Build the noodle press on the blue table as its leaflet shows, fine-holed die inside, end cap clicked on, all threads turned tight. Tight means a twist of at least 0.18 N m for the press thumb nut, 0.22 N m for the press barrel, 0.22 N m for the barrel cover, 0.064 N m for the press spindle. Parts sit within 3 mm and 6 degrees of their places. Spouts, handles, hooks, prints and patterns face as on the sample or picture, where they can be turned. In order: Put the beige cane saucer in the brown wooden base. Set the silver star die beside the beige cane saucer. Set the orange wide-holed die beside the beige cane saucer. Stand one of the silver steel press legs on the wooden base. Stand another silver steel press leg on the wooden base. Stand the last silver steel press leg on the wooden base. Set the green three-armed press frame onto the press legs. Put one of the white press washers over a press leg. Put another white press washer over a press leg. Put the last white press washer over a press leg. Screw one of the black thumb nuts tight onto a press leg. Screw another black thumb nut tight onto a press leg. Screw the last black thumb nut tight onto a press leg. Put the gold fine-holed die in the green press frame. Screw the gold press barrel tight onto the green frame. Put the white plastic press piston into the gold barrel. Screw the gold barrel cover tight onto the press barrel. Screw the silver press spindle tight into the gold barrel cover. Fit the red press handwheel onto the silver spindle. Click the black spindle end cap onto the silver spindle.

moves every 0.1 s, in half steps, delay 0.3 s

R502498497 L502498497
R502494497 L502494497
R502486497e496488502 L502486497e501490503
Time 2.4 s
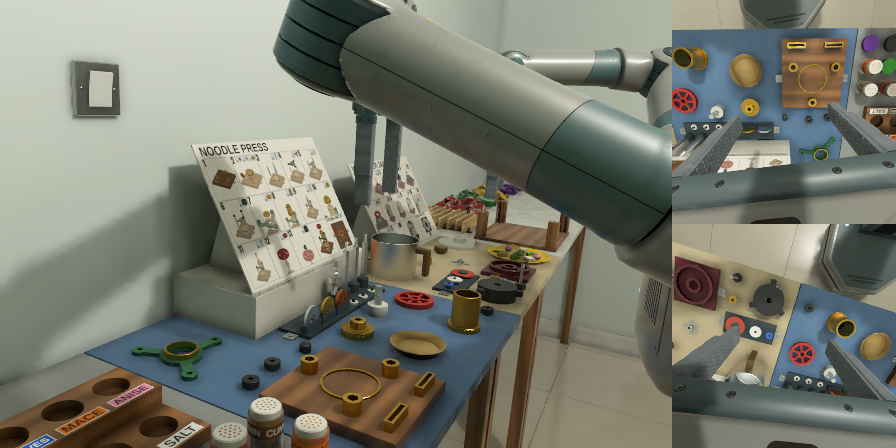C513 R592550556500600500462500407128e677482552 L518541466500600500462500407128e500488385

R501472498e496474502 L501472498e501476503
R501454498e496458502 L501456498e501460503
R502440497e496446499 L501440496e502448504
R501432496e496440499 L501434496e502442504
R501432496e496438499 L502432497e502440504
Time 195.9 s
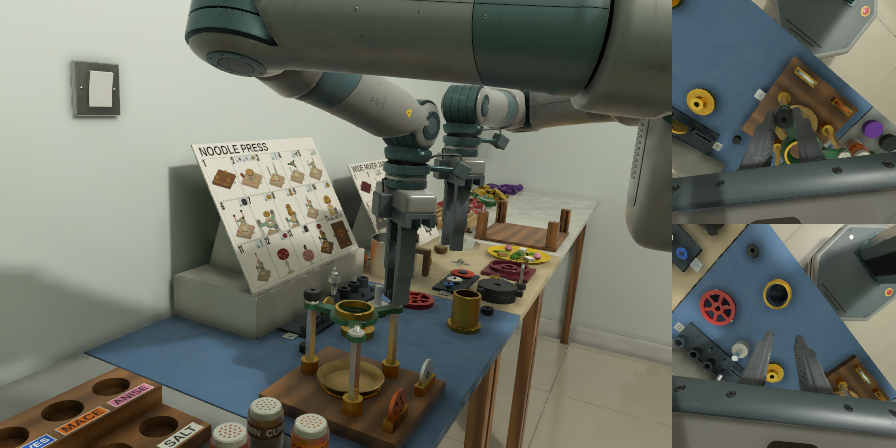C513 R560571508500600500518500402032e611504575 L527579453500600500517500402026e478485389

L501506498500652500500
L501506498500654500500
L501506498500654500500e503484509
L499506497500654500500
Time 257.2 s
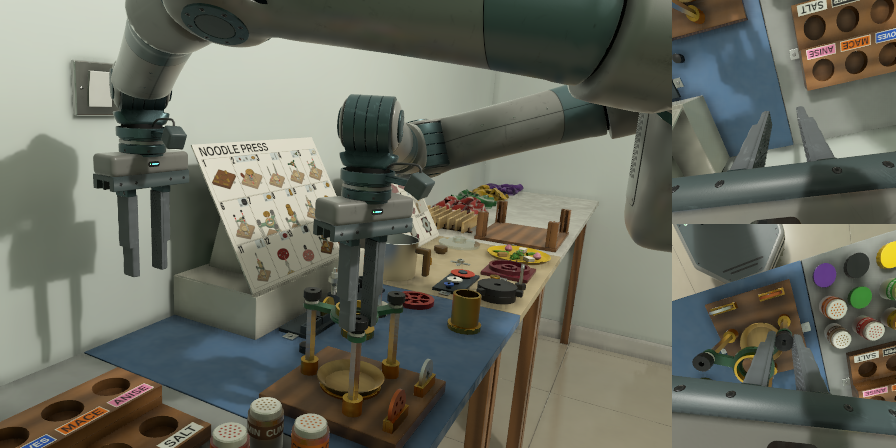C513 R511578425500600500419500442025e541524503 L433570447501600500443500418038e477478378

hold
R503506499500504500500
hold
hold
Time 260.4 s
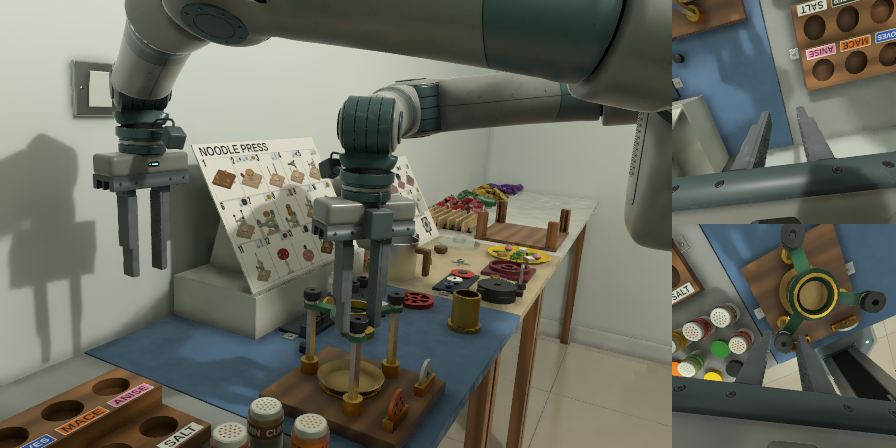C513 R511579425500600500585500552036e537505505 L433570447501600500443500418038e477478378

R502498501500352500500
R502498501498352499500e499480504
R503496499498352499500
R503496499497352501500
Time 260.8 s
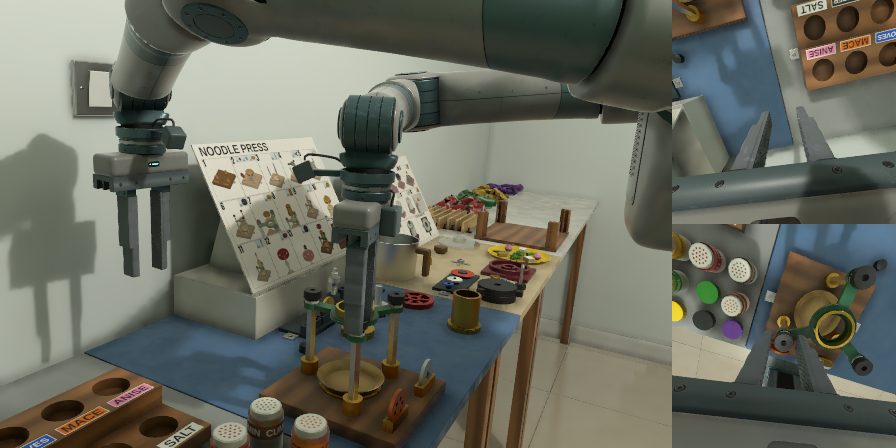C513 R511578425500600500533500595036e536503505 L433570447501600500443500418038e477478378

R504498501499360502500
R503498502499396502500
hold
R502498501500474500500
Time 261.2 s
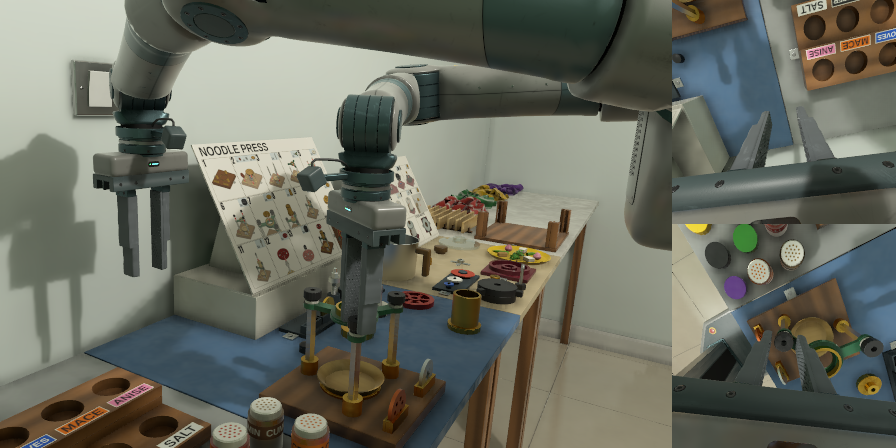C513 R511578425501600500456500590036e536499505 L433570447501600500443500418038e477477378

R503498499500492500464
hold
hold
hold
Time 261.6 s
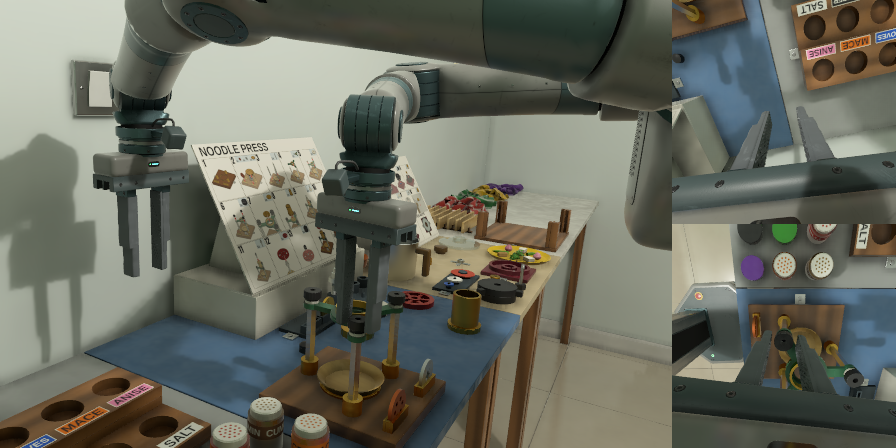C513 R511578425500600500421500562036e536498505 L433570447501600500443500418038e477477378

R504498501500502500500
R504502501500516500500
R504504501500536500500
R503506502500574500500
R503506502500610500500
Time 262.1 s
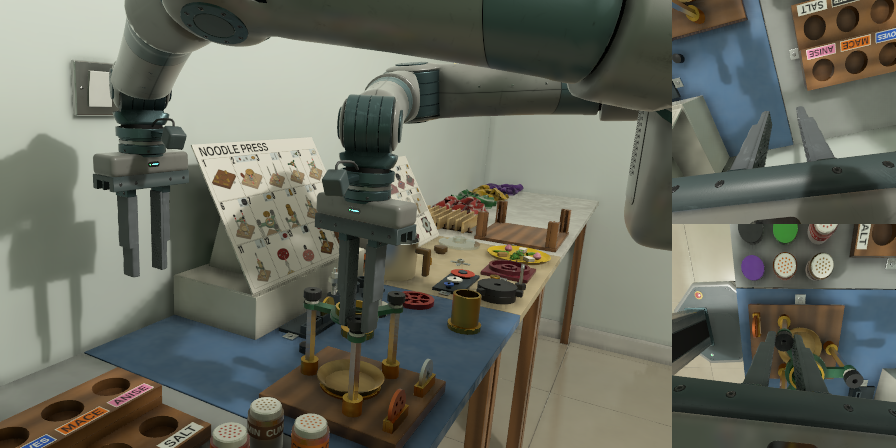C513 R511578425500600500421500562025e536498505 L433570447501600500443500418038e476477378

R502506501500636500500e502518501
R502506501500650500500
R502506501500654500500
R503506502500656500500
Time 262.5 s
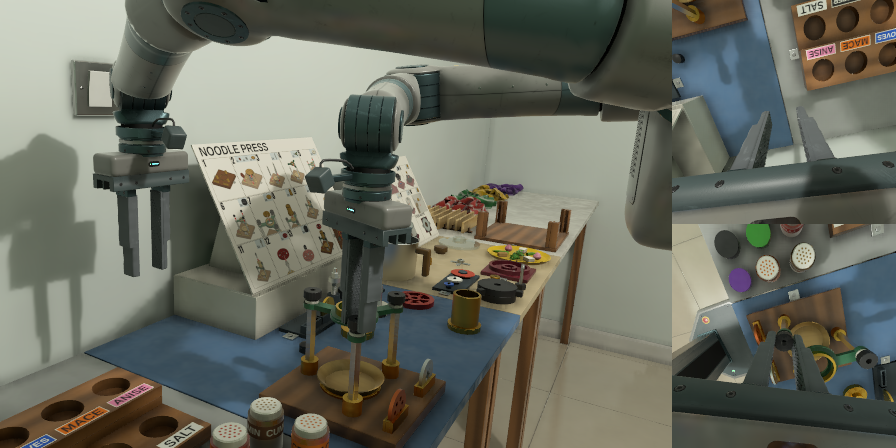C513 R511578425500600500443500582025e536500505 L433570447500600500443500418038e477477378

R503506502500658500500
R503506502500658500500e505526503
R503506502500658500500
R503506502500656500500
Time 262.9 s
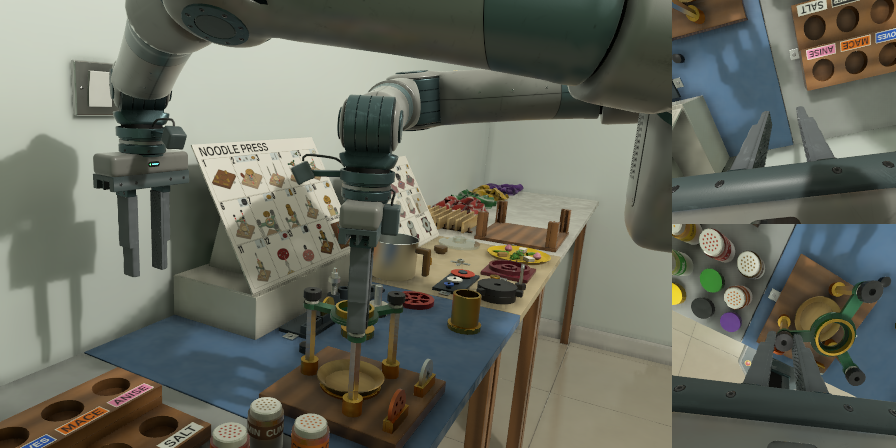C513 R511578425500600500528500596025e536502505 L433570447500600500443500418038e477478378

R503506502500656500500
R503506502500656500500e504528501
R503506502500658500500
R503506502500658500500
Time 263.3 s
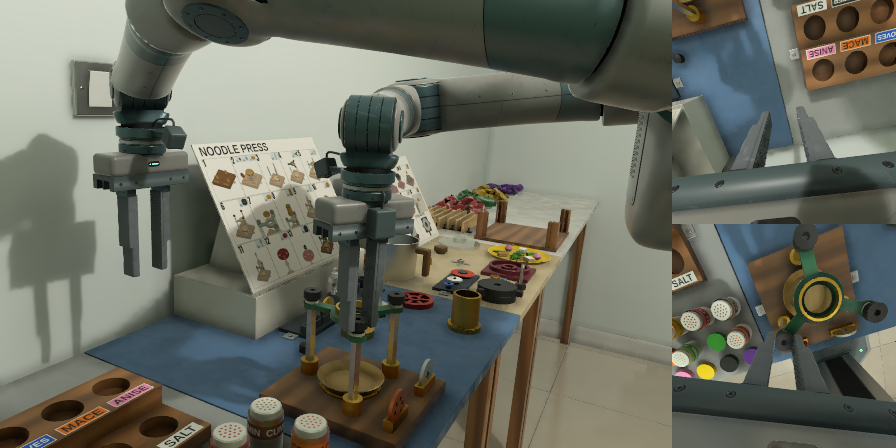C513 R511578425500600500589500545025e537505505 L433570447500600500443500418038e477478378

R503506502500658500500
R503506502498656499500
R503506502498656499500
R503506502498656499500e508536498
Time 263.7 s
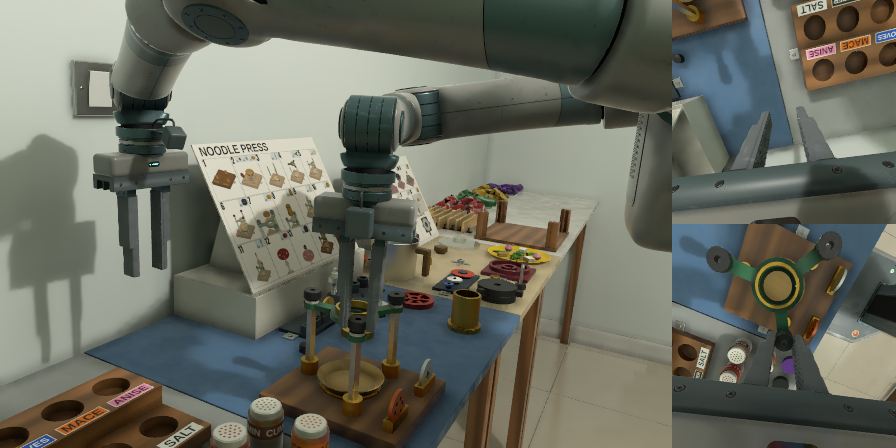C513 R511578425500600500594501465025e537509505 L433570447500600500443500418038e477478378

R503506502500658500500
R504506501500658500500
R504506501500658500500
R504506501500656500500
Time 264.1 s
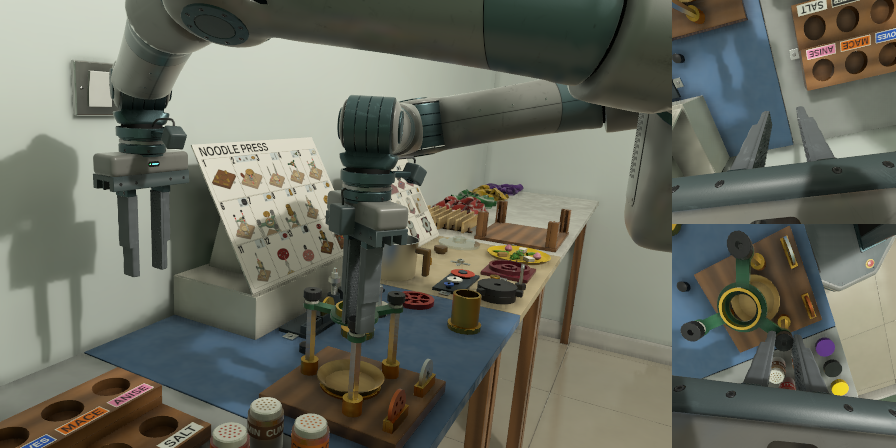C513 R511578425500600500538500408025e538514505 L433570447501600500443500418038e477478378

R503506502498656499500e512544493
R503506502498656499500
R503506502498658499500
R504506501500650500500
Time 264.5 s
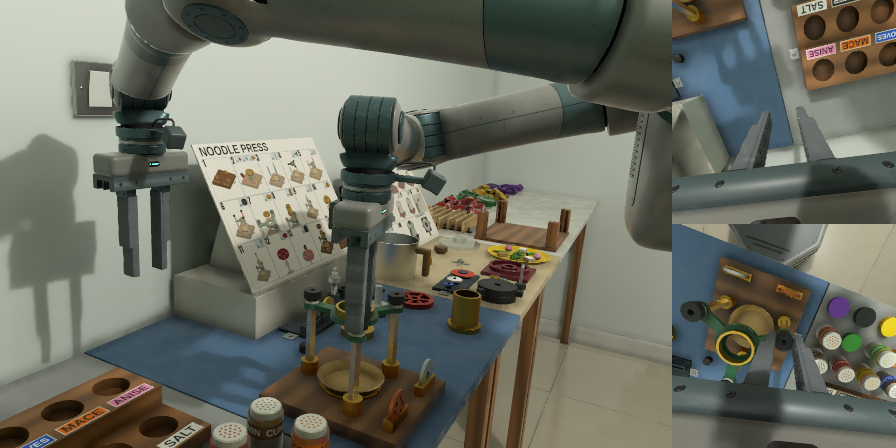C513 R511578425500600500467500406025e540520504 L433570447501600500443500418038e477478378

R504506501500612500500
R504506501500566500500
hold
hold
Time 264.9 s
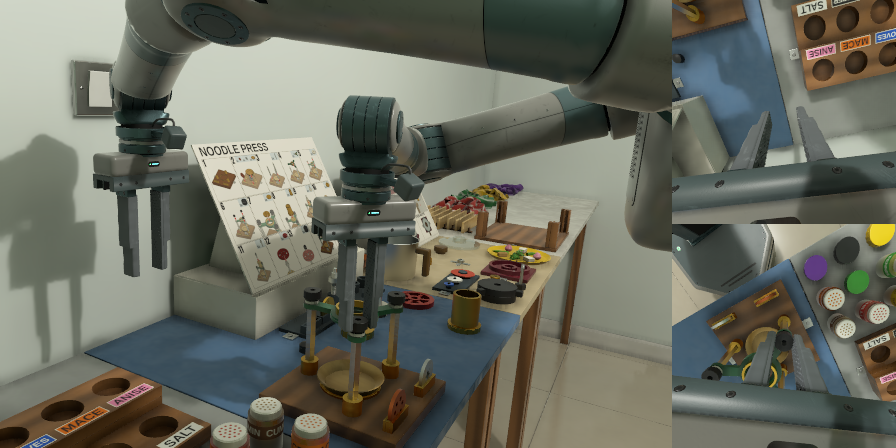C513 R511579425500600500409500459025e541526502 L433570447501600500443500418038e477478378

hold
hold
R504506501500502500511
hold
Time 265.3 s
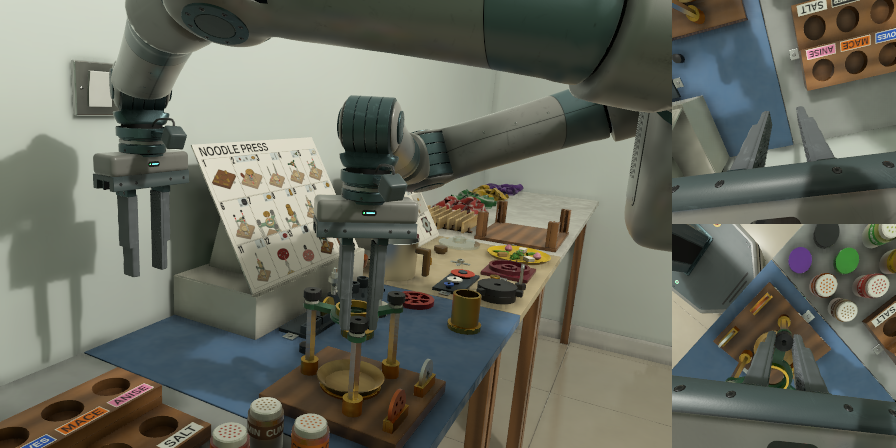C513 R511579425500600500401500486025e542529501 L433570447500600500443500418038e477478378

R502502501
hold
R502496501500492500500e495484507
R503498499500456500500e487452515
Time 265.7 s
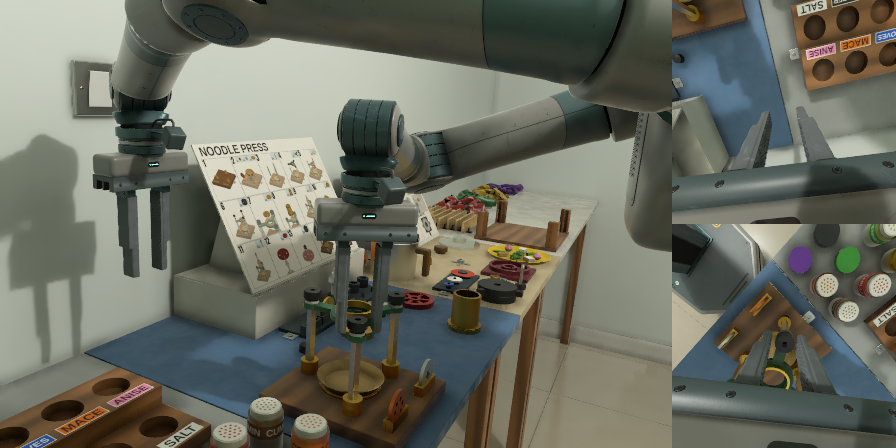C513 R511580425500600500401500487036e542530501 L432570447501600500443500418038e477478378

R502498501500414500500
R503498502500380500500
R503498502500362500500e488450514
R503496502500356500500
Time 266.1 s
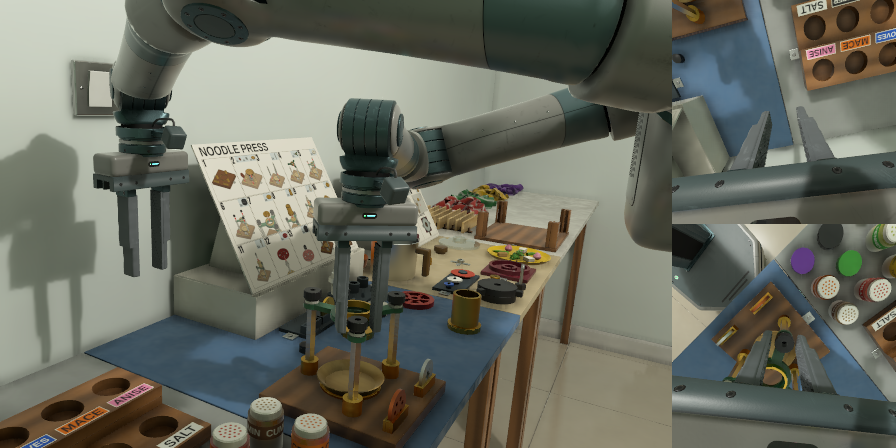C513 R511579425500600500403500477036e542528502 L433570447501600500443500418038e477478378

R504496501500352500500
R503496499500352500500
R503498499500352500500
R502498501500352500500
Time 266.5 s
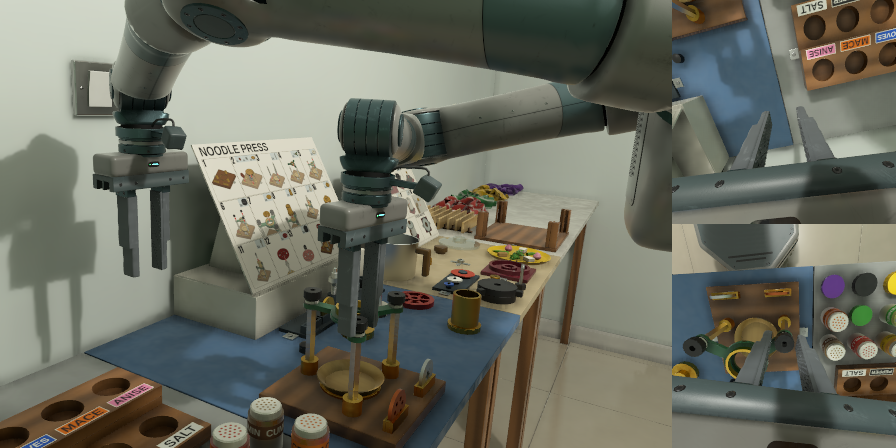C513 R511579425500600500441500419036e540519504 L433570447501600500443500418038e477478378

R502498501500352500500
R503496502500352500500
R504496501500352500500e495468504
R503496499500352500500
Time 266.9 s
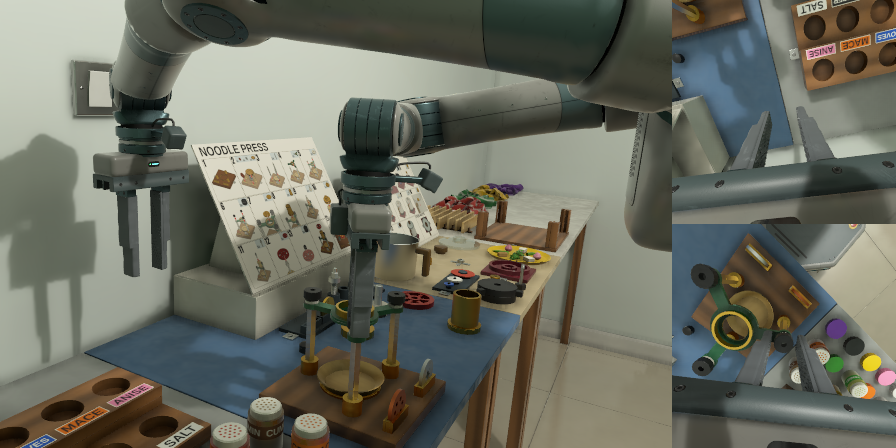C513 R511579425500600500516500401036e538514505 L433570447501600500443500418038e477478378

R502498501500352500500e497484501
R503498499500352500500
R503498502500352500500
R503496502500352500500
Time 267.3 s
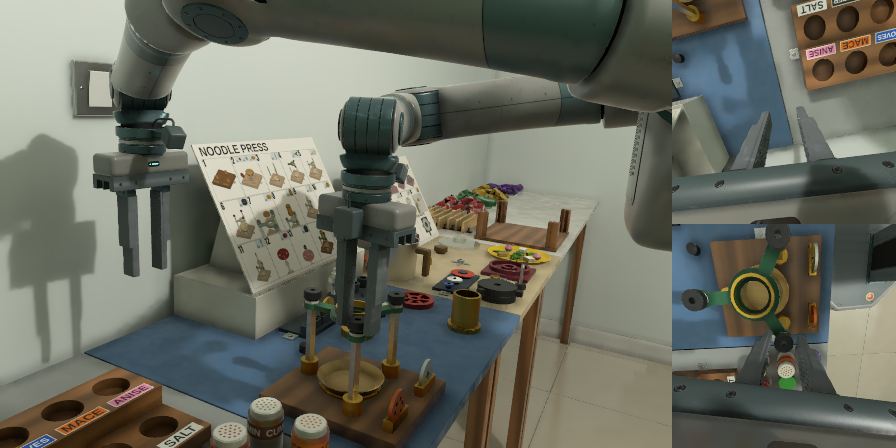C513 R511579425500600500581500441036e538509505 L433570447501600500443500418038e477478378

R503496502500352500500
R503498499500352500500
R503498499499352502500
R503498499499352502500
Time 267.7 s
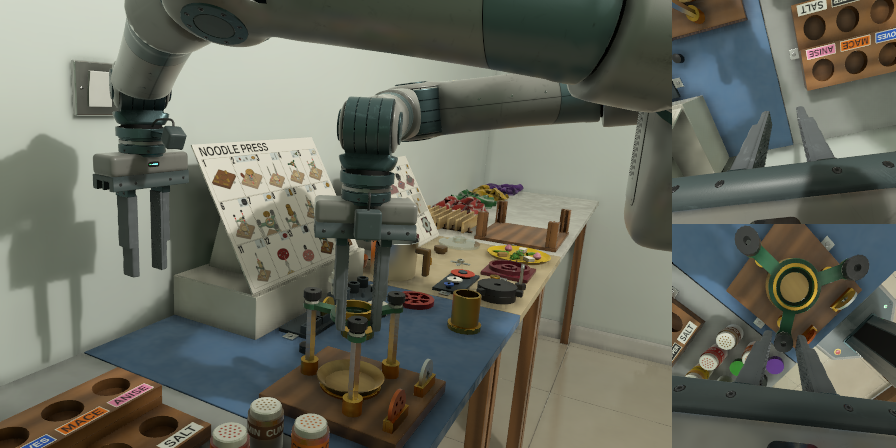C513 R511579425500600500599500516036e537507505 L432570447501600500443500418038e477478378

R502496501499352502500
R503496502500352500500
R503496502500352500500
R503498499500352500500
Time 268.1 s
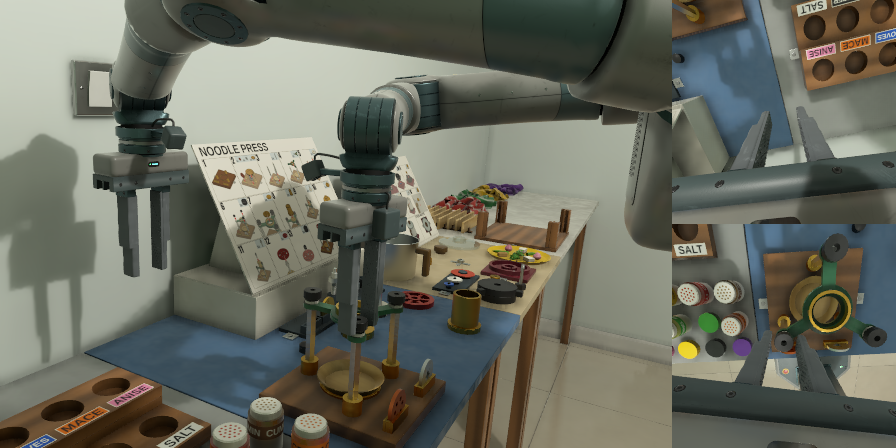C513 R511579425500600500559500581036e537504505 L433570447501600500443500418038e477478378

R503498499500352500500e497478498
R503498499500352500500
R503498502500360500500
R503496499500396500500
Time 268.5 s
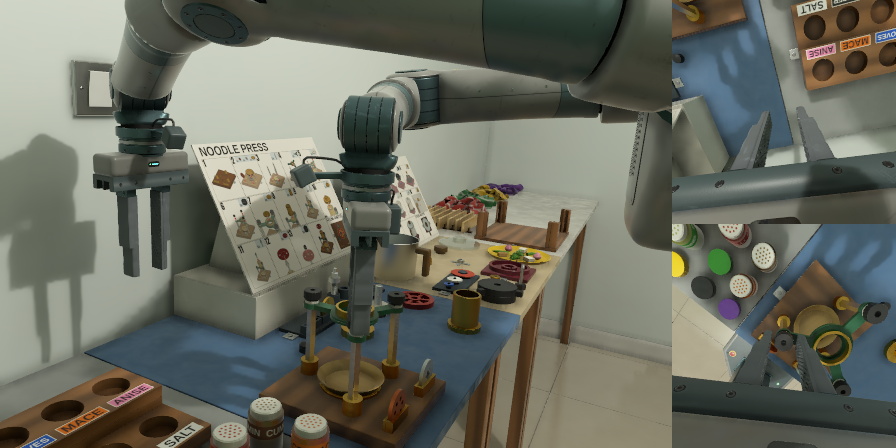C513 R511579425500600500484500599036e536501505 L433570447501600500443500418038e477478378

R503496499500438500500
hold
R503498502500492500464
hold
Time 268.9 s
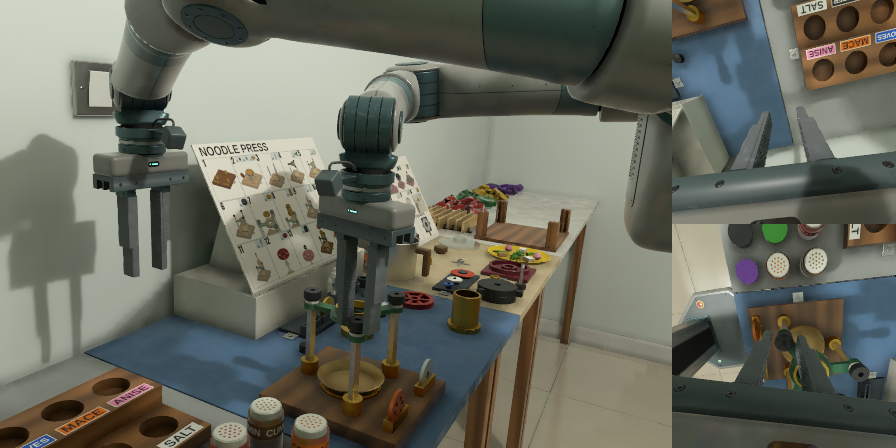C513 R511578425500600500425500566036e536498504 L433570447501600500443500418038e477478378

hold
hold
R503498502500498500500
R502498501500482500500
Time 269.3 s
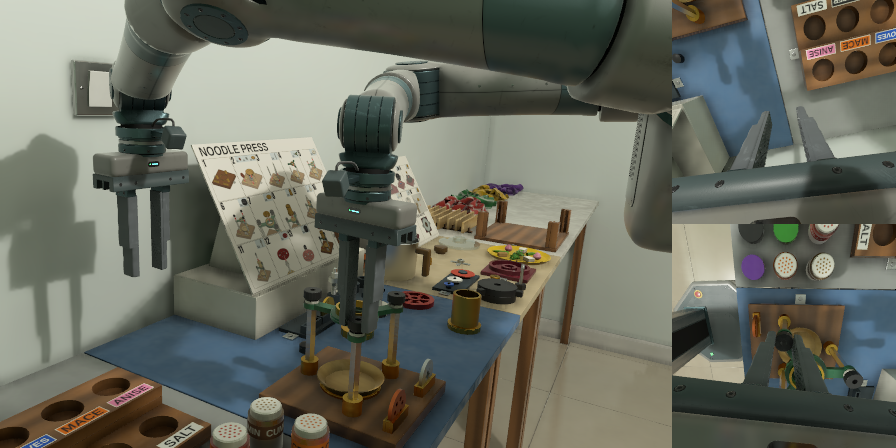C513 R511578425500600500421500561025e536498504 L432570447501600500443500418038e477478378

R503500499500468500500
R503506499500468500500
R503510499500486500500
R503512502500536500500
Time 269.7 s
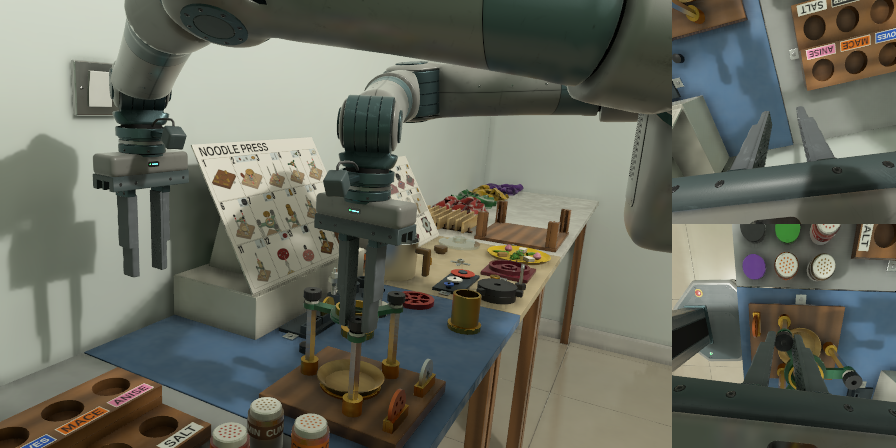C513 R511578425500600500420500560025e536498505 L432570447501600500443500418038e477478378

R503512502500586500500
R503512502500624500500
R503512502500644500500e504522505
R502512501500650500500
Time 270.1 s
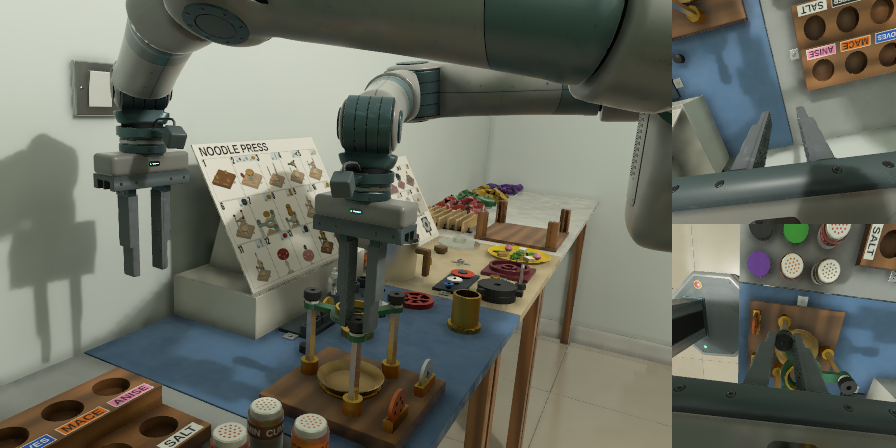C513 R511578425500600500417500556025e536498504 L433570447500600500443500418038e477478378

R502512501500654500500
R503512502500654500500
R503512502500654500500
R503512502500654500500
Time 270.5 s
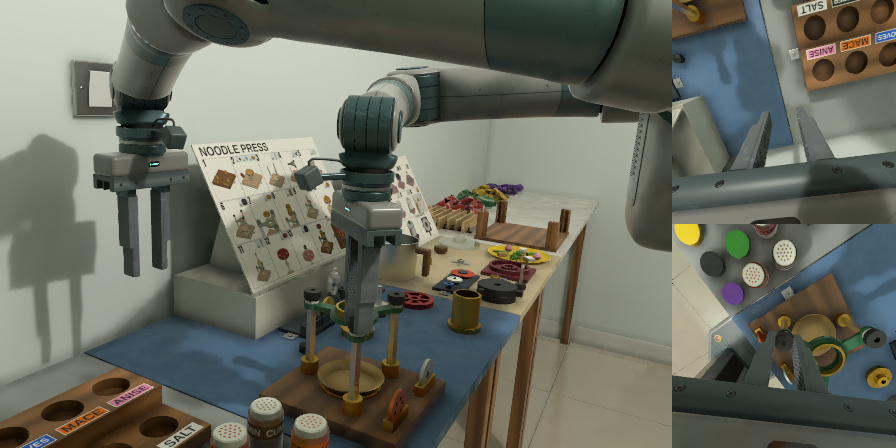C513 R511578425500600500476500597025e536500505 L433570447500600500443500418038e477478378

R503512502500654500500
R503512502500654500500e504528501
R503512502500654500500
R503512502501656498500
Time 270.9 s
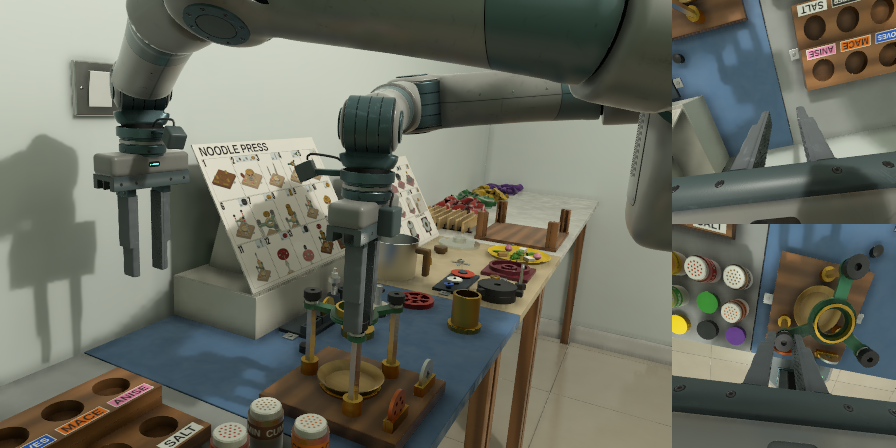C513 R511578425500600500553500585025e537504505 L433570447500600500443500418038e477478378

R503512502501656498500
R503512502501656498500
R503512502500654500500
R503512502500654500500e507536497
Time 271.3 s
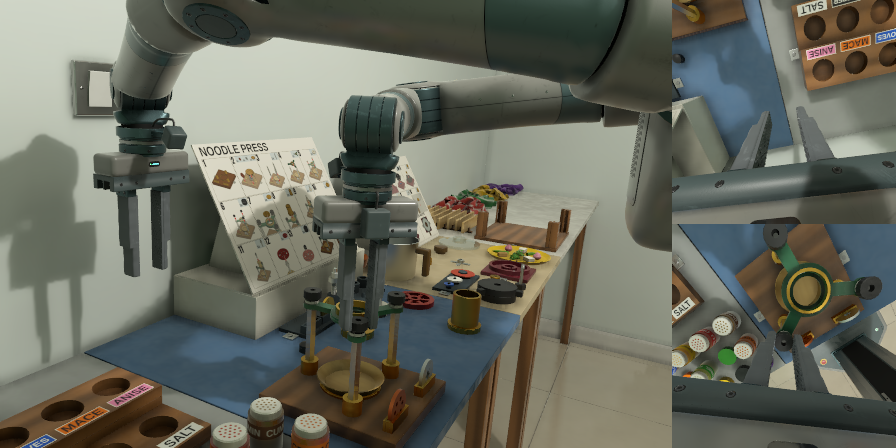C513 R511578425499600500595501530025e537507505 L433570447500600500443500418038e477478378

R503512502500654500500e508538498
R503512502498654499500e508538498
R503512502498654499500e509540497
R503512502498654499500
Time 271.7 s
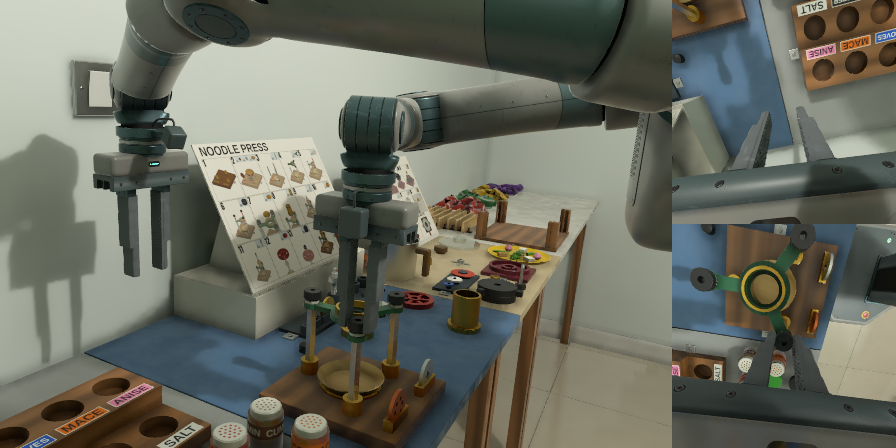C513 R511579425499600500587501451025e538512505 L433570447500600500443500418038e477478378

R503512502498654499500
R504512501498656499500
R504512501500656500500
R504512501500656500500
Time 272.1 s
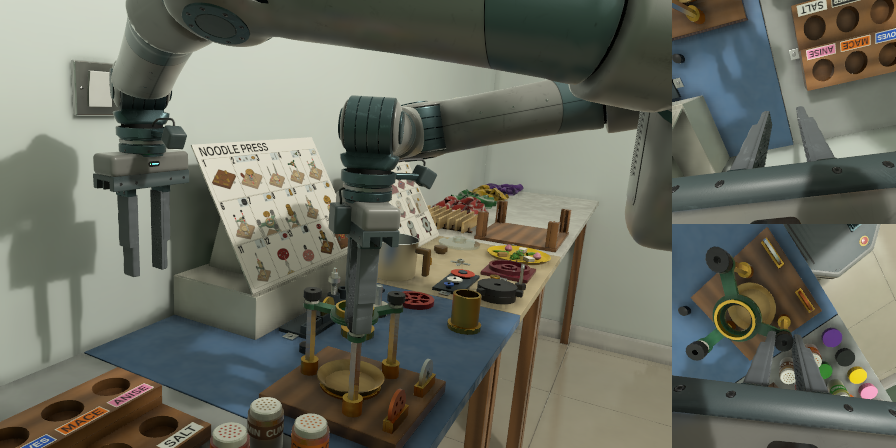C513 R511579425499600500526500403025e539516504 L433570447500600500443500418038e477478378

R504512501498654499500e513548492
R502512501498654499500
R502512501498646499500
R502512501500610500500
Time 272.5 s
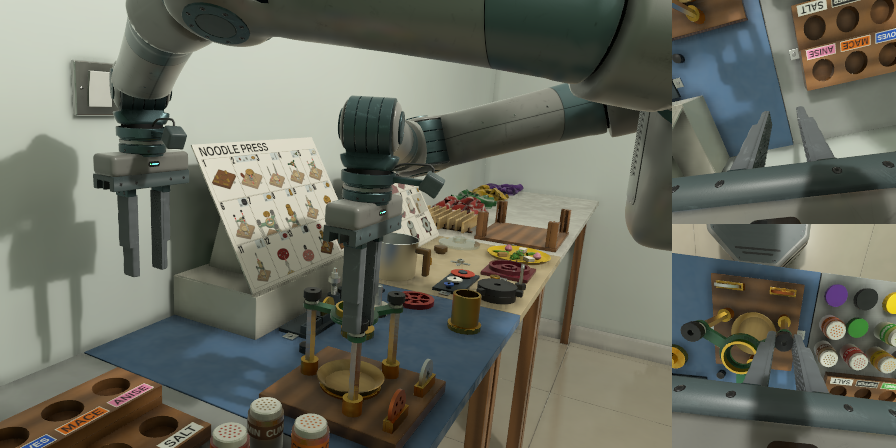C513 R511579425500600501447500415025e540523503 L433570447500600500443500418038e477478378

hold
hold
R503512502499512502500
hold
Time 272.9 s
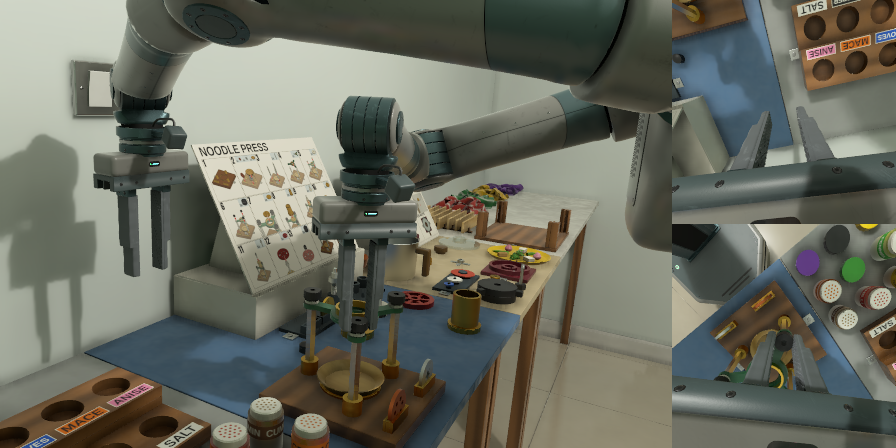C513 R511579425500600501402500479025e542529501 L433570447500600500443500418038e477478378

hold
hold
R503512502500502500511
hold
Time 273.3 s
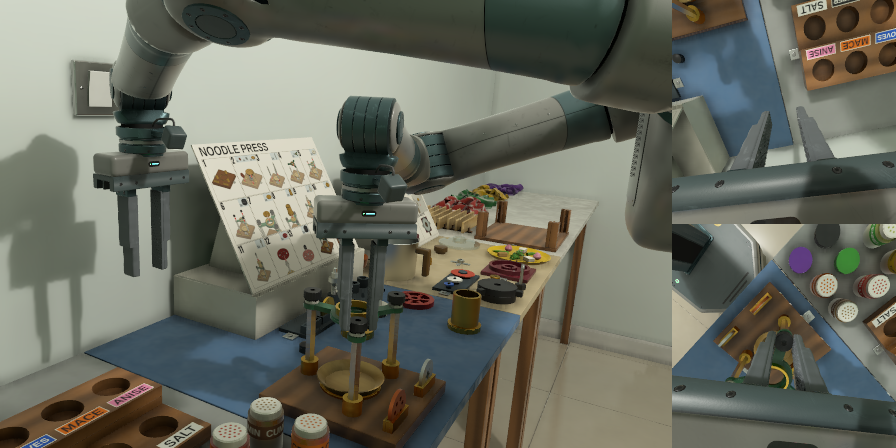C513 R511579425500600500401500486025e542530501 L433570447500600500443500418038e477478378

R503504499500500500500
R503496499499486502500e494478508
R504494498499472502500e489456517
R503494499499460502500
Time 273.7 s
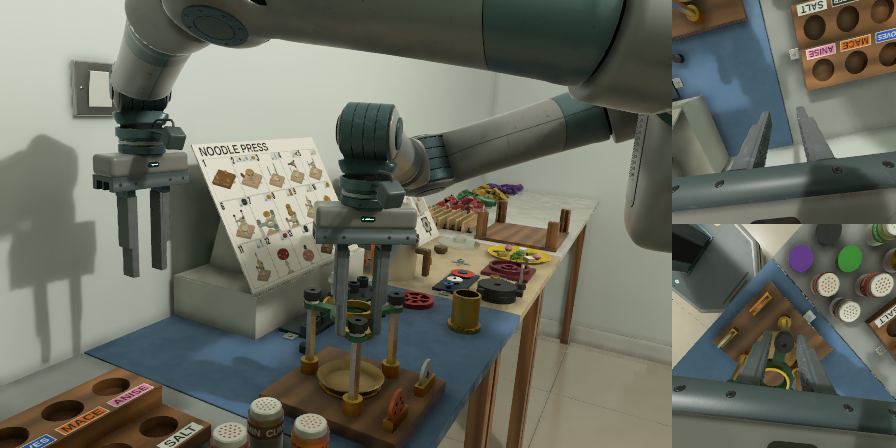C513 R511581425500600501401500487036e543531501 L432570447501600500443500418038e477478378

R502494501500454500500
R503496502498452499500
R502494501498452499500
R503494502500452500500
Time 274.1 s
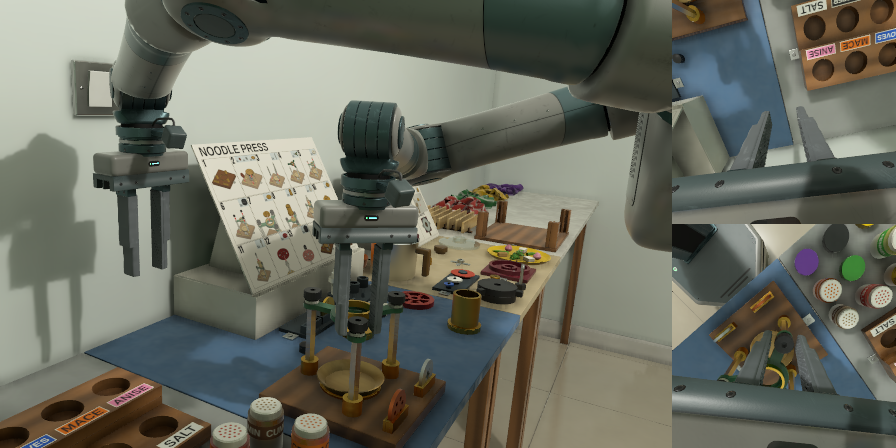C513 R511580425500600500404500473036e541526502 L433570447500600500443500418038e477478378

R503494502500452500500
R502494501500452500500
R503496499500450500500
R503496499500450500500
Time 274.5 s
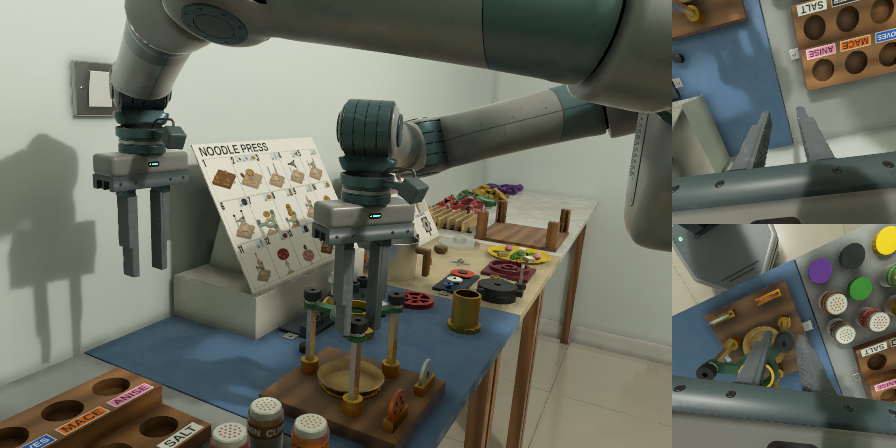C513 R511580425500600500412500452036e541523503 L432570447501600500443500418038e477478378

R503496499500454500500
R503496502500466500500
R503496502
hold
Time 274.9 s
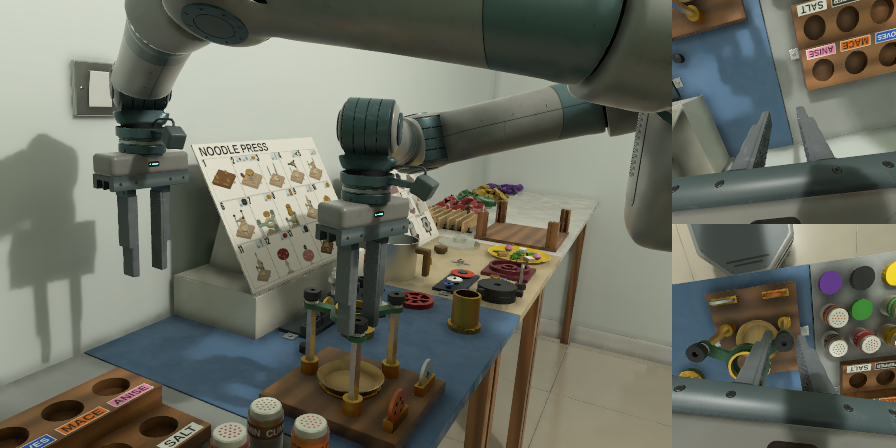C513 R511579425500600500428500431036e540521503 L433570447501600500443500418038e477478378

R503498499500498500464
R503498499
hold
hold
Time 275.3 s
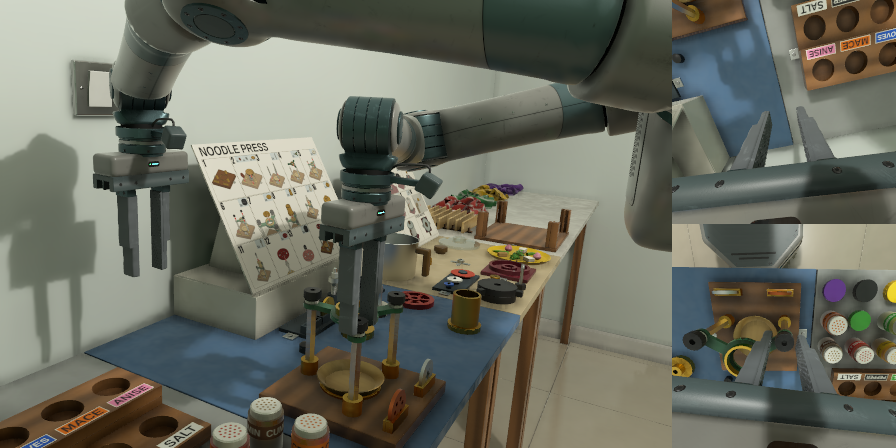C513 R511579425500600500439500421036e540520504 L433570447501600500443500418038e477478378

hold
R503502502
R503504502500506500500
R503506502500536500500e503508502
R503506502500572500500
R503506502500604500500
R504506501500618500500
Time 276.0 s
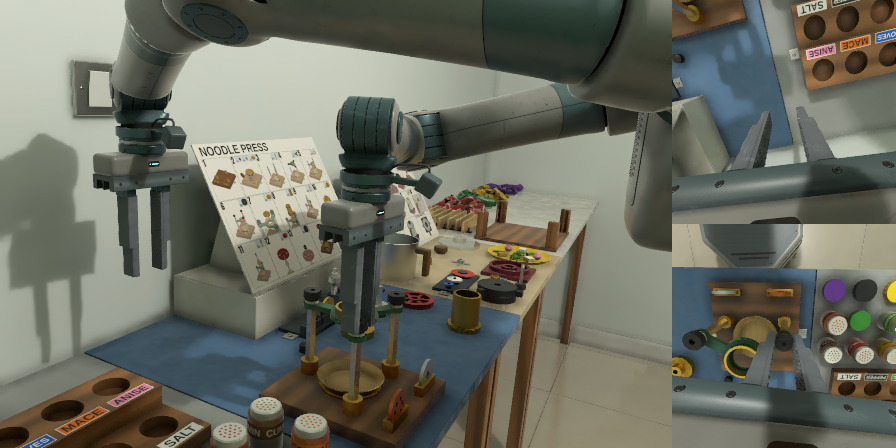C513 R511579425500600500438500421025e540520504 L433570447501600500443500418038e477478378

R504506501500626500500
R504506501500622500500
R504506501500594500500e509528494
hold
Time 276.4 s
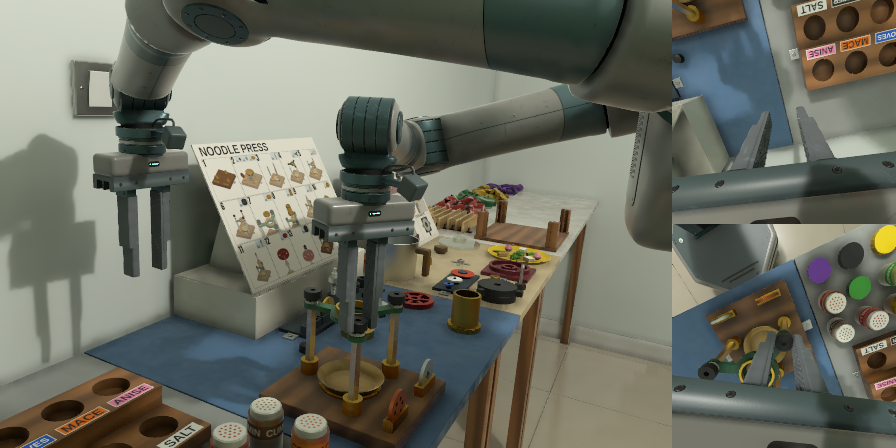C513 R511579425500600500412500453025e540523503 L433570447500600500443500418038e477478378

R503504502
hold
hold
hold
